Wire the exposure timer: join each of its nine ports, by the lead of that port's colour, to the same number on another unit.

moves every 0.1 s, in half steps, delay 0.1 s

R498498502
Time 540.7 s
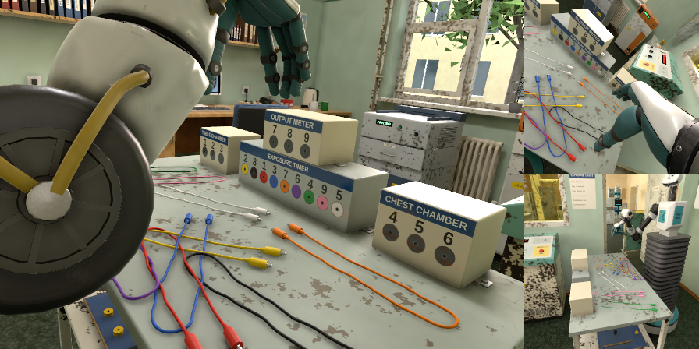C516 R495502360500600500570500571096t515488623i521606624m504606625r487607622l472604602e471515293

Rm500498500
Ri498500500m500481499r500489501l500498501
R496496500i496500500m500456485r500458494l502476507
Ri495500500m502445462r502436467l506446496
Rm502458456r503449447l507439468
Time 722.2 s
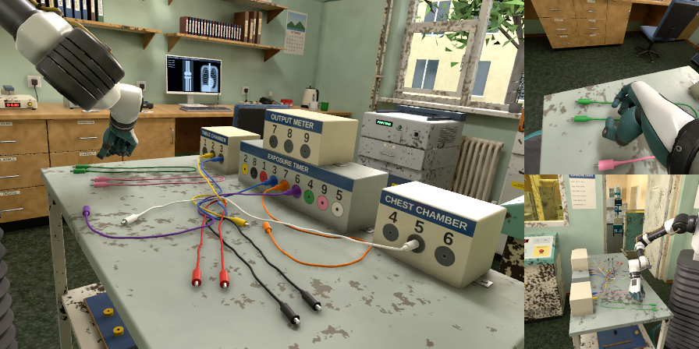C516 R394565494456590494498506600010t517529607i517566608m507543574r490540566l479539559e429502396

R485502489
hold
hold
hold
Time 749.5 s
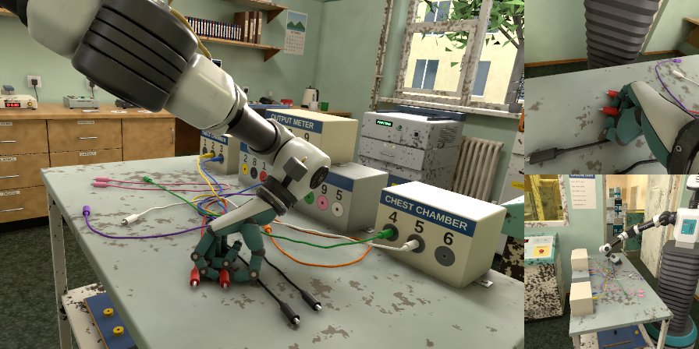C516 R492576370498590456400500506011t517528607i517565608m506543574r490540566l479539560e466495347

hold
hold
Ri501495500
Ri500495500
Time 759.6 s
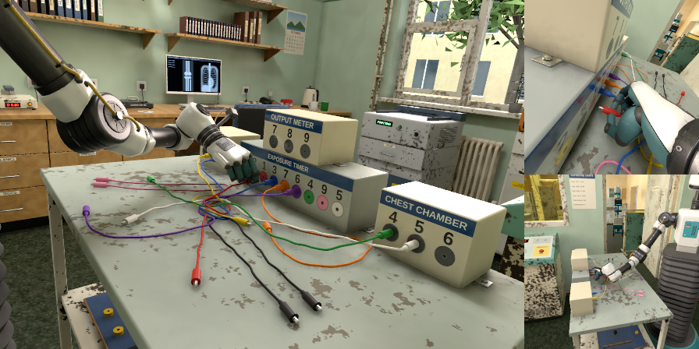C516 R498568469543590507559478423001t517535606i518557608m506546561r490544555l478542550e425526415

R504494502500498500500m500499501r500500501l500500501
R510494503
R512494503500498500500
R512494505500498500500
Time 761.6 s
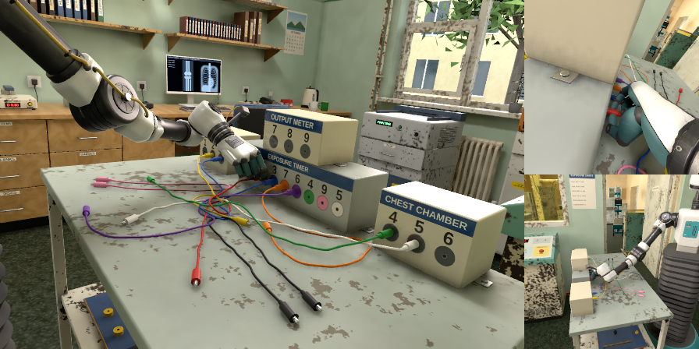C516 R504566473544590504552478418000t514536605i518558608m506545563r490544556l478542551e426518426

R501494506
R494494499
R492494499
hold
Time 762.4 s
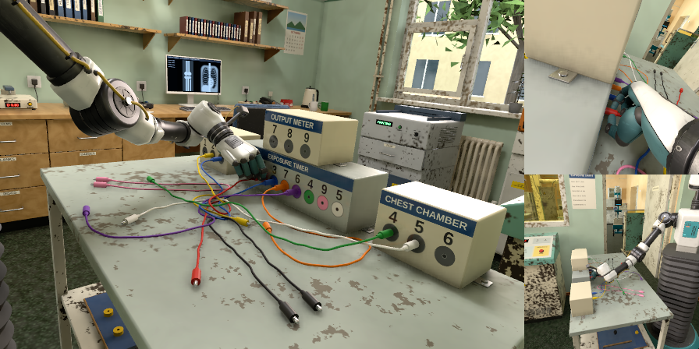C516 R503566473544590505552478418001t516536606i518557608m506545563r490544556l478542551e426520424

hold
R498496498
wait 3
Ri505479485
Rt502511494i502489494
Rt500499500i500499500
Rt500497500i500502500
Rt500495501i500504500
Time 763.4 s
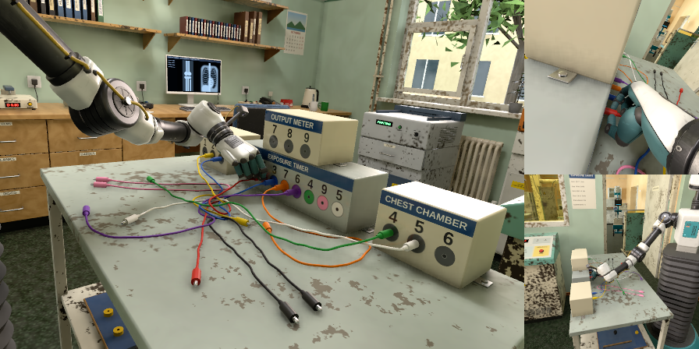C516 R503566473544590504552478418001t516535606i518558608m506545563r490544556l478542551e426520424

Rt500493501i499507499m500499503r500498502l500499502
Rt501494500i499507499m500500506r500499503l500499503
Rt501498500i499504500m500500506r500498507l501498506
Rm500500506r500500505l500500504
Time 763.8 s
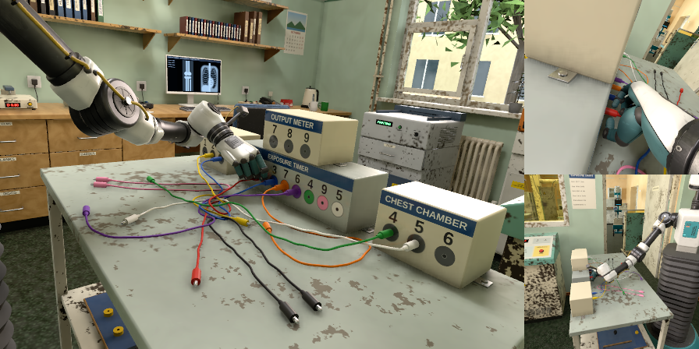C516 R503567473544590505553478418013t516527606i517566607m506544567r490542558l478541553e426520424

Rt501502500i500499500m500499505r500499503l500500502
Rt501501500i500499500m500499504r500500502l500500502
Rm500500502
Rm500500502r500500502
R496494500r500500502l500500502
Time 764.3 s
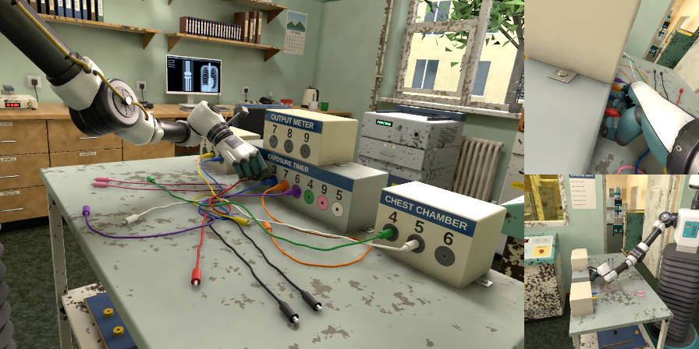C516 R503567473544590505553478418011t517529606i517565608m506543573r490541564l478540558e426520424

R494490501
R486476501r500499501
R478458498500498500500r500499501l501499501
R471450491495490512500
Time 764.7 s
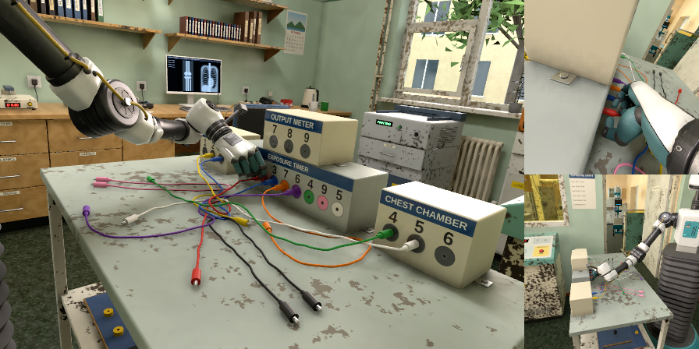C516 R502565473544590505553478418010t517529606i517565608m506543574r490541565l478540559e426520424

R469452485491476531500
R471466482484462545500
R473478482480452550500
R477488482478448548500
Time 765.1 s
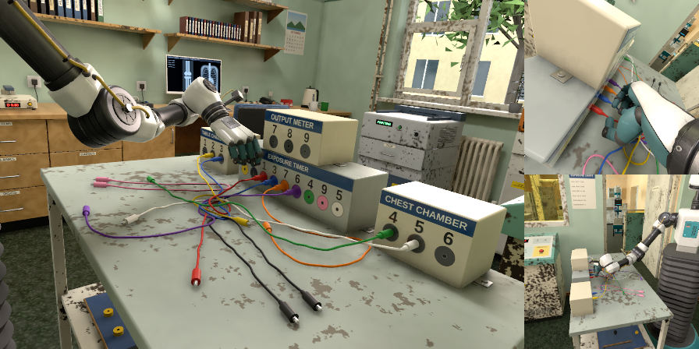C516 R495557471523597504571486431010t518529606i517565608m506543574r490540566l479539560e429523416

R479490482478444546500
R480490480478440542500
R482490480478438540500
R482490478481436537500
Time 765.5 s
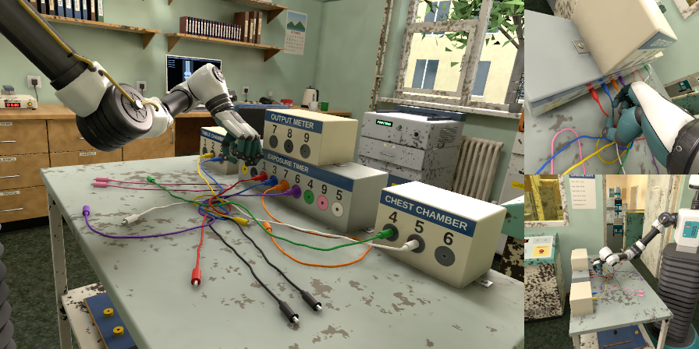C516 R490556467493599491594504465010t518529606i517565608m506543574r490540566l479539560e437522407

R482490478481434535500
R482490478483434531500
R482492478483432529500
R482492476485430529500
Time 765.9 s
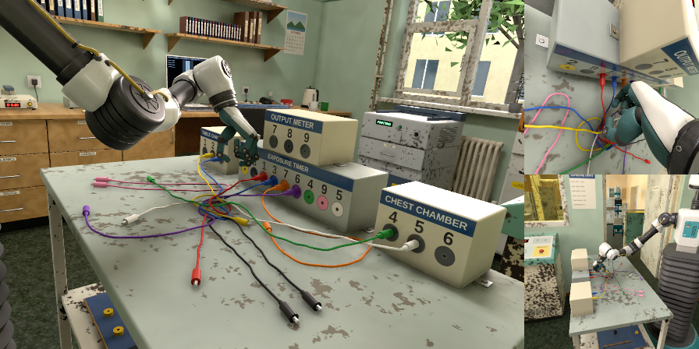C516 R486554462479593472597524507010t518529606i517565608m506543574r490540566l479539560e444518399

R482492478485430529500
R486492481490430527500
R487492483494432526500
R493492487498434526500
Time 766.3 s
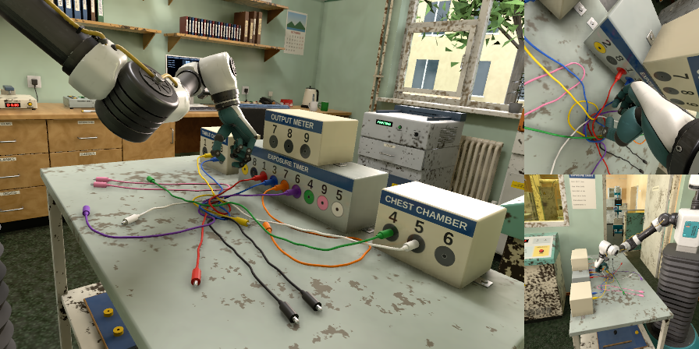C516 R484553457480586453576544548010t518529606i517565608m506543574r490540566l479539560e452513392

R495492492502436528500
R499492494504438528500
R501492494504440528500
R501494492504444528500
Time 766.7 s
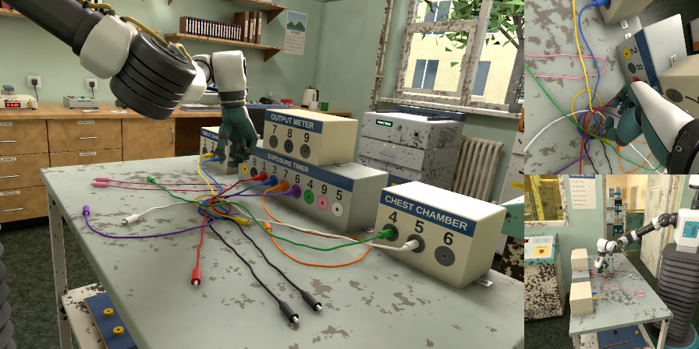C516 R483552455487583446539555574010t518529606i517565608m506543574r490540566l479539560e460502385

R501496488504444528500
R500496482504442526500
R500496476504442526500
R499498470504442526500
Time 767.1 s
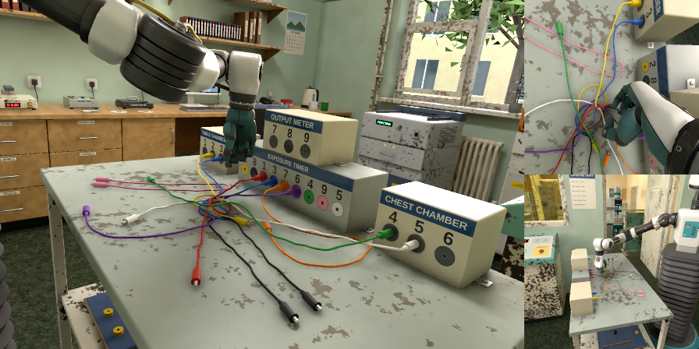C516 R484552452493582443496557582010t518529606i517565608m506543574r490540566l479539560e463496384

R499500466502440528500
R497504460502438528500
R496506455502438528500
R495512445500436526500
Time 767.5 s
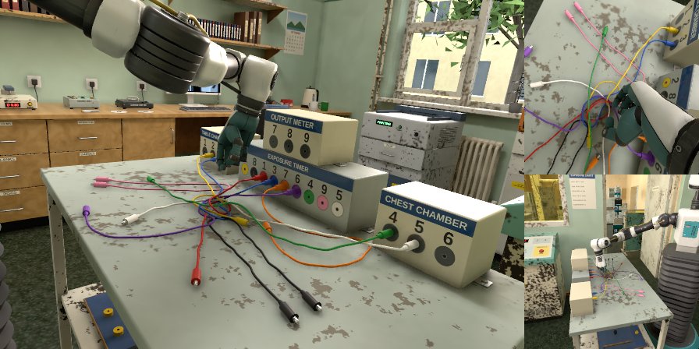C516 R484553445501582443453550572010t518529606i517565608m506543574r490540566l479539560e465493384

R495516437500434528500
R496524427499432530500
R499528420497430530500
R502534412497430530500
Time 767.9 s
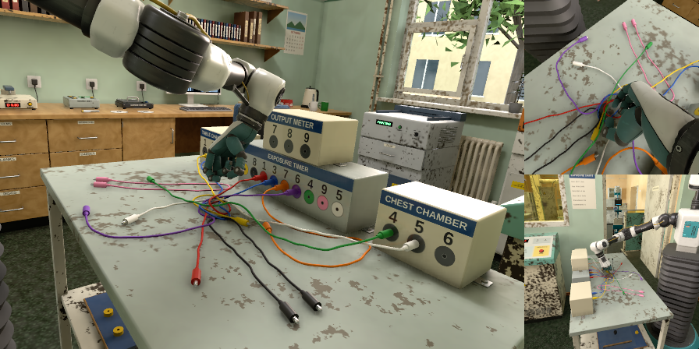C516 R484558433510583446417537542010t518529606i517565608m506543574r490540566l479539560e465493383

R506536404499430530500
R515532397499430532500
R529522394499430530500
R540510403502434528500
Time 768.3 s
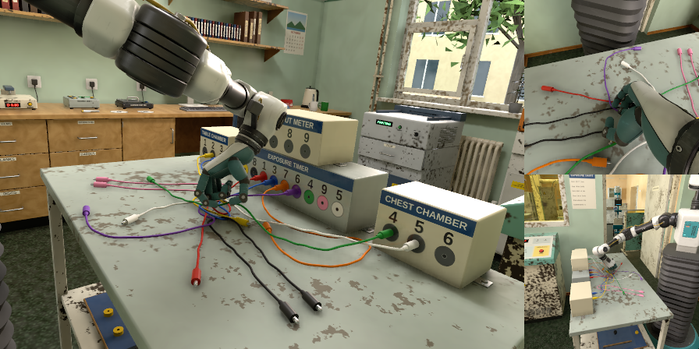C516 R487565414517586452402518497010t518529606i517565608m506543574r490540566l479539560e464494378

R546500414502440524500
R540496431500452520500
R530496448499464514500
R517496469499478508500
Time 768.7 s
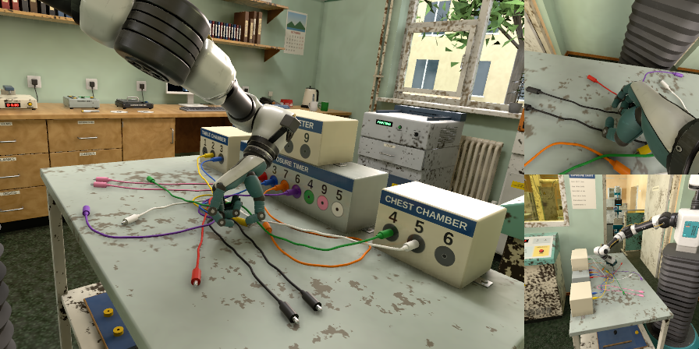C516 R496566398520589460408502460010t518529606i517565608m506543574r490540566l479539560e466489373

R505494486
hold
hold
R496496500
hold
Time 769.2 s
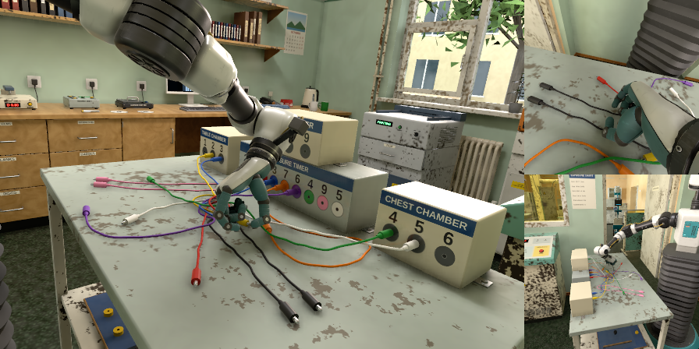C516 R498566395520590461411500454010t518529606i517565608m506543574r490540566l479539560e466488373

hold
R496496500
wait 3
B496497500
B491491500
B484485500
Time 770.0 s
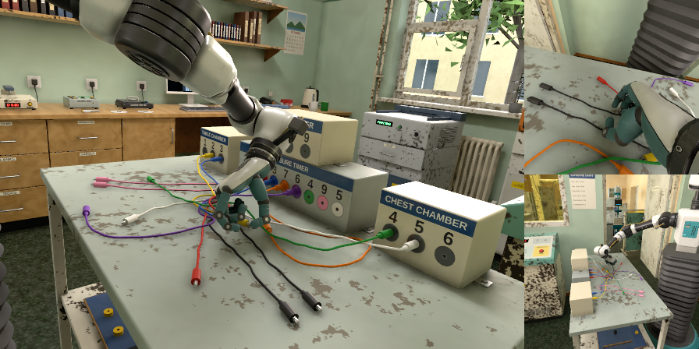C516 R498566395520590461411500454010t518529606i517565608m506543574r490540566l479539560e467488372

R501498494 B478481499
B474477499
B472475499
B470474499
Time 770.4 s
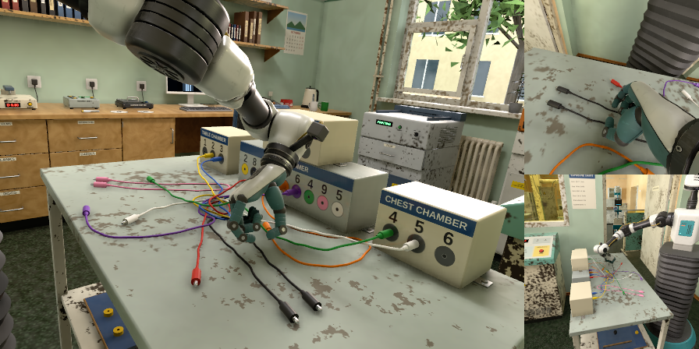C516 R506566384520590461411500454010t518529606i517565608m506543574r490540566l479539560e473488363

B471475499
B474476499
B478480499
B482484499
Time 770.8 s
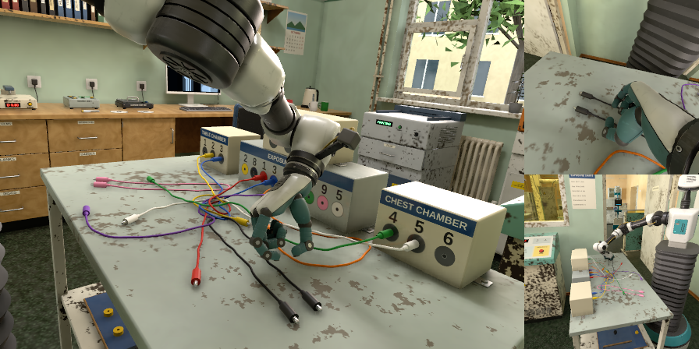C516 R515566371520590461411500454010t518529606i517565608m506543574r490540566l479539560e483488351

B489490499
hold
hold
hold
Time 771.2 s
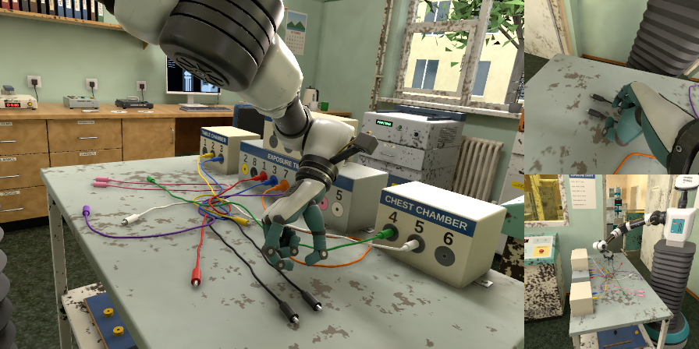C516 R519566367520590461411500455010t518529606i517565608m506543574r490540566l479539560e487488345

R503504488 B500500500
R512514473500502500500
R517524465
R515526467500502500500
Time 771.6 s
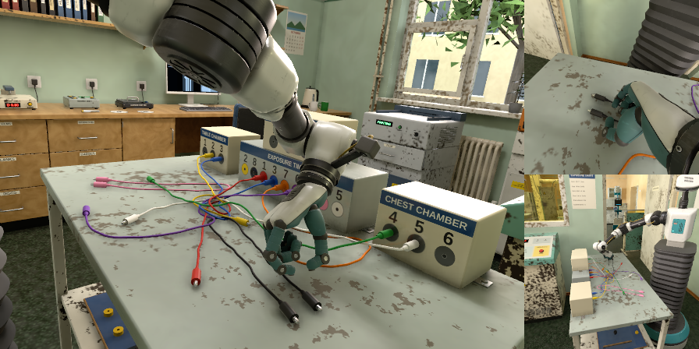C516 R519568365520590461411500455010t518529606i517565608m506543574r490540566l479539560e486489344

R510526479
R505522488
R498516496
R496510496
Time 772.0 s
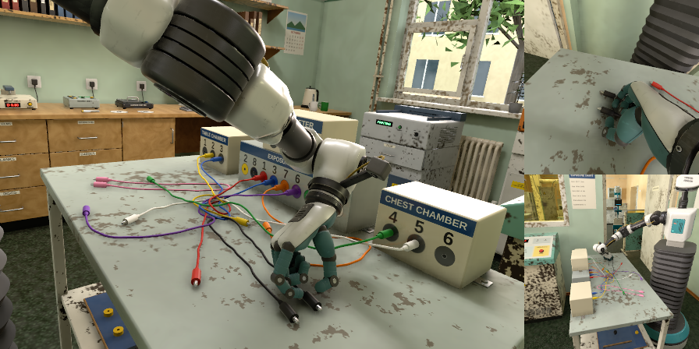C516 R523574360519590461410500456010t518529606i517565608m506543574r490540566l479539560e484496345

hold
hold
hold
hold
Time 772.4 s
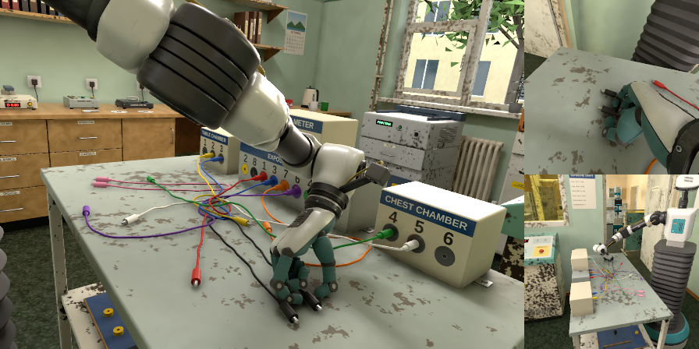C516 R523576360519590461410500456010t518529606i517565608m506543574r490540566l479539560e482498345

hold
R498494500
hold
hold
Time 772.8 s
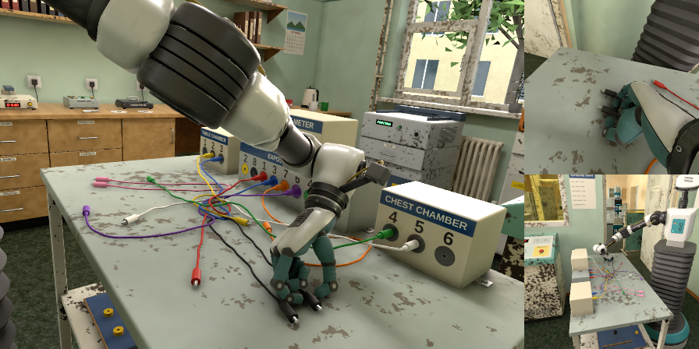C516 R523576360519590461410500456010t518529606i517565608m506543574r490540566l479539560e483498345

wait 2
Rt500505500i501495500
R496498500
Ri501495500
Ri500495500
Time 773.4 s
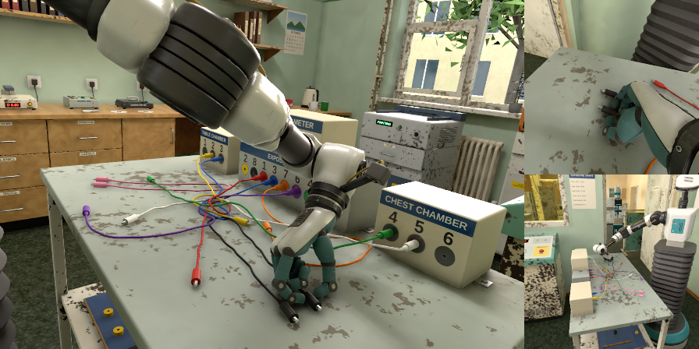C516 R523576360519590461410500456006t518532606i518562608m506543574r490540566l479539560e482498345

Rt500501500i500495500
Rt500501498i500496498
Rt501511493i502489492m500500497r500500498l500500498
R498496500t503520487i505482486r500500497
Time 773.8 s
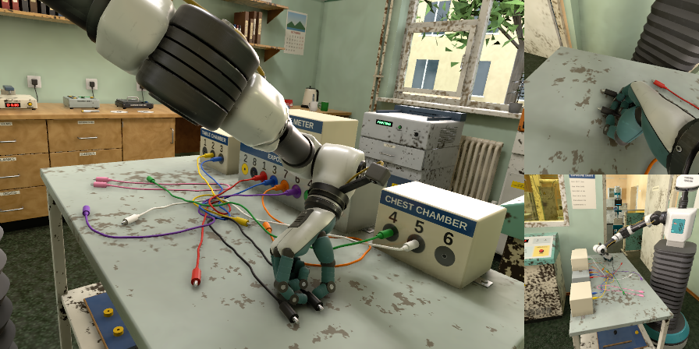C516 R523576360519590460410500456003t517533607i518559608m506543574r490540566l479539560e482498345

Rt503522486i504480485m500500497l501500497
Rt503523486i505478486m500500497r500500497l501501497
Rm500500497r500500497
Ri505478485m500500497l500500498
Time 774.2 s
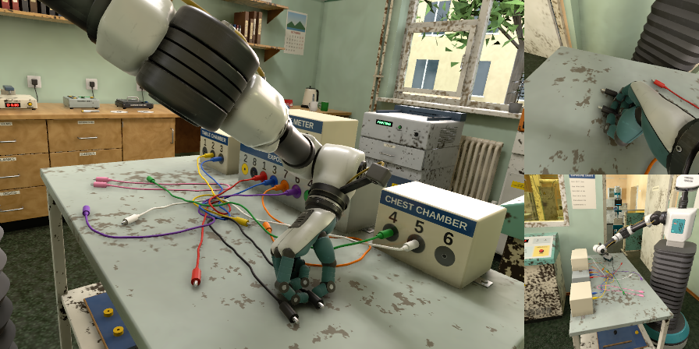C516 R523576360519590460410500456000t518535605i519558606m506543571r490540563l479539557e482499346

Rm500500497r500500497l500500498
hold
Rt503523485m500500497r500500497l500501498
R496486500500502498500
R494462503m500500497r499501498l500501498
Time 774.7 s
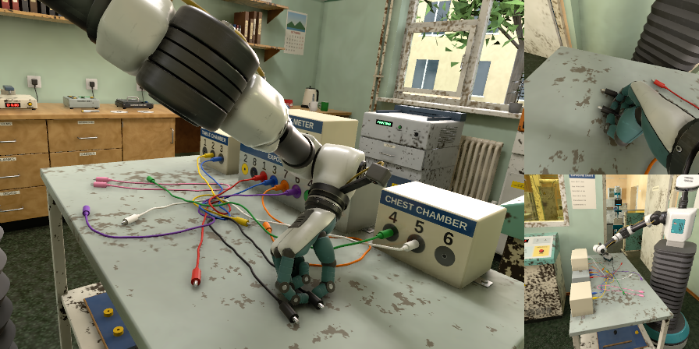C516 R523576360519590461410500456000t518535606i518557608m506543566r491540559l479540554e482499346

R482444521500508496500
R456450550501518492500
R431468580501530486500m500502499r500501499l500501499
R417482601502536482500
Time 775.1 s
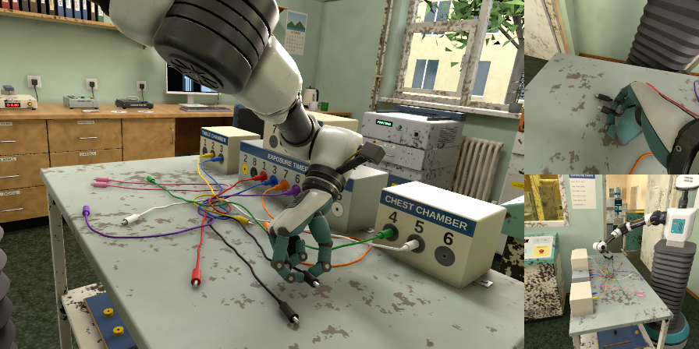C516 R521569363520589460409502459000t518535606i518557608m506543563r490541557l478541552e487488344

R416486613504540476500
R418486617509544469500r500502499
R424482616513548461500
R432478617518554457500
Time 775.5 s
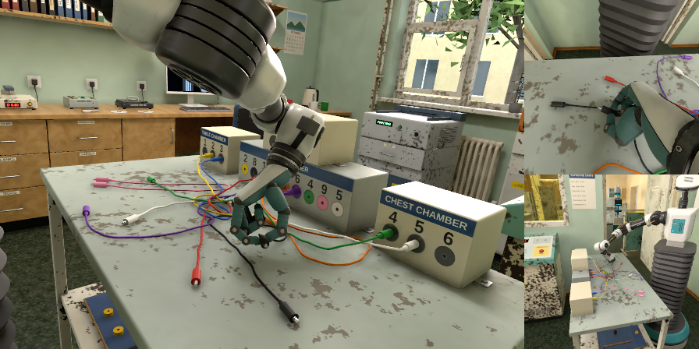C516 R504566386523587456403519486001t518535606i518557608m506545563r490542556l478542551e486491347

R442476611522560460500
R453476598521564464500
R465478583519564465500
R474478568517562469500
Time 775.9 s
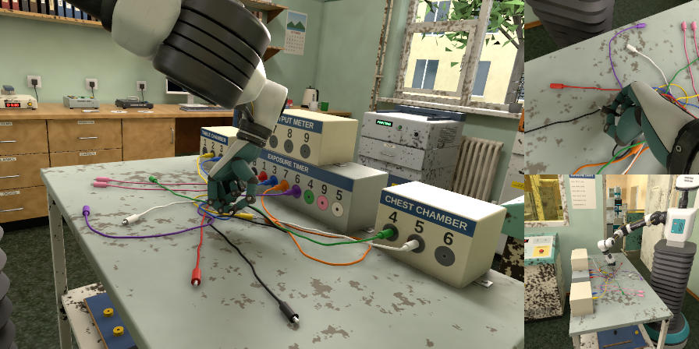C516 R492561408530585456415544527001t518535606i518557608m506545563r490543556l478542551e485494349

R481478559516562473500
R488480547514562475500
R497482538512564477500
R501482532512564479500
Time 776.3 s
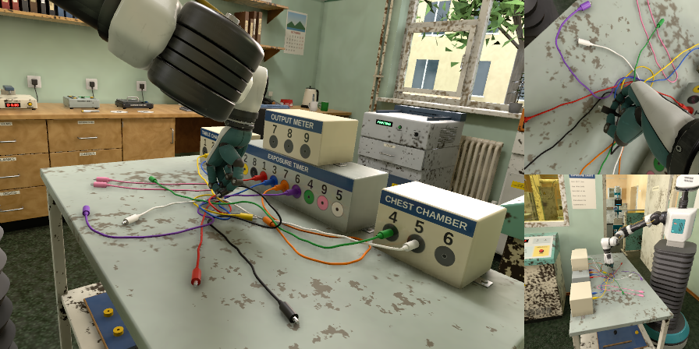C516 R488558420527584453444554563001t518535606i518557608m506545563r490543556l478542551e483497350

R506484525512564479500
R510484519510562479500
R515486515510564479500
R517486515510568481500
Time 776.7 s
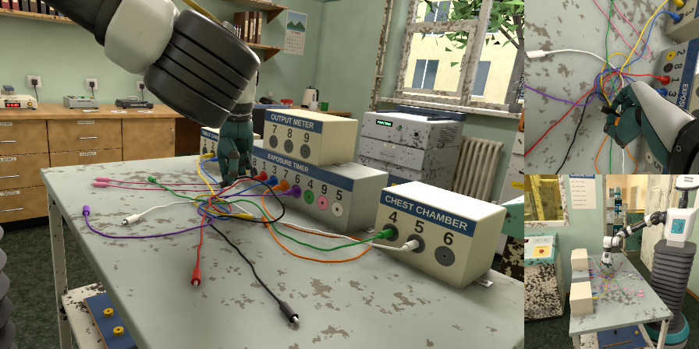C516 R489555425518584449485553583001t518535606i518557608m506545563r490543556l478542551e482499350

R515490511510568483500
R517490511510570483500
R519494508510572483500
R520494506511572483500i505478483
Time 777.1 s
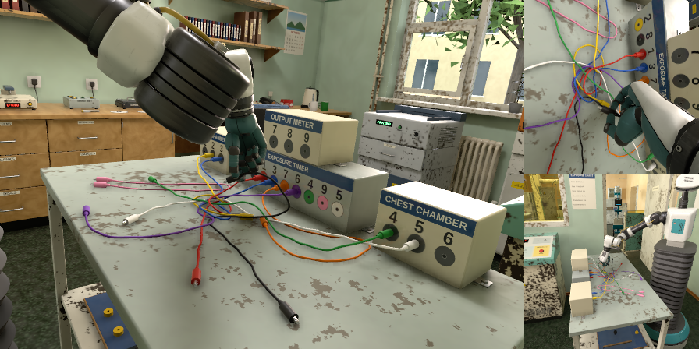C516 R492553428504587450532546583001t518535606i518557608m506545563r490543556l478542551e479504351

R520498504513572483500
R520496504515574483500
R520498504518574481500
R520498502520572480500
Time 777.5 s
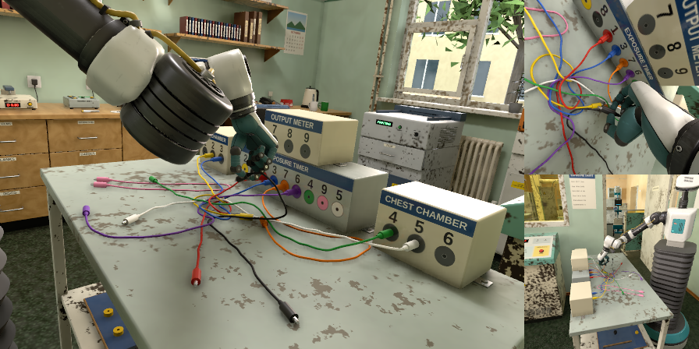C516 R496553429491591460573534559001t518535606i519557608m506545563r490543556l478542551e475510354

R518500502522572478500
R518500502522570476500
R516500501524570474500
R514498501524568472500
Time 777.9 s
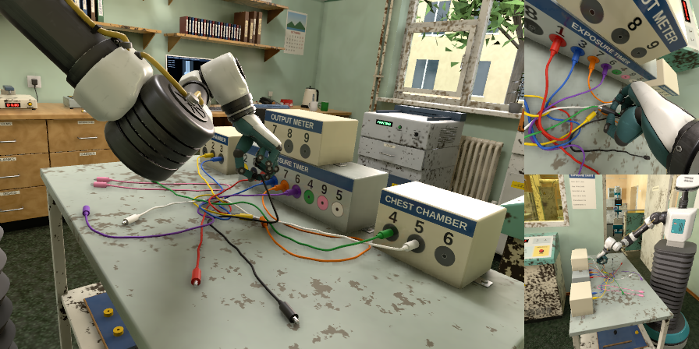C516 R501554430489597480597515519001t518535606i519557608m506545563r490543556l478542551e469517356

R512500501524568472500
R510500501527566470500
R508500499527564466500
R506500499525564464500
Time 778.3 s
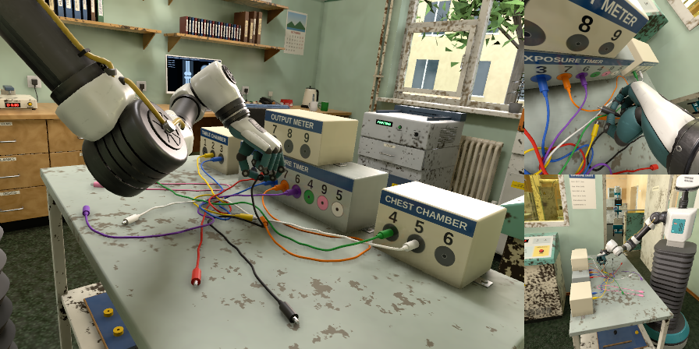C516 R504554431501600497598499479001t518535606i519557608m506545563r490543556l478542551e460524361

R504500498523560464500
R504498502519554463500
R504498500515546467500
R504500500510534475500
